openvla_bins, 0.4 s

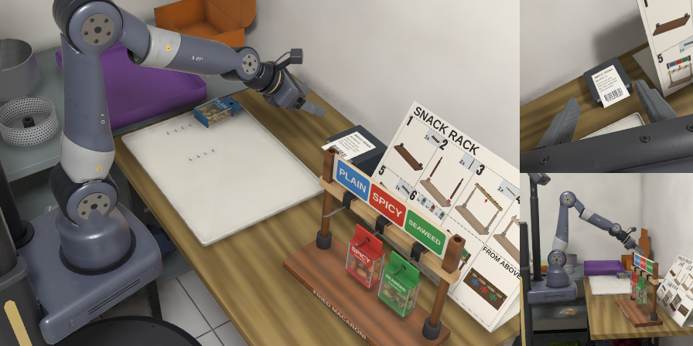R 117 -162 1473, 72 26 64, 36 65 -67, 72. Base. Camera 1121, 0 -75 -67

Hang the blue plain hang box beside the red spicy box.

93 108 192 114 94 147 168 128 128 128
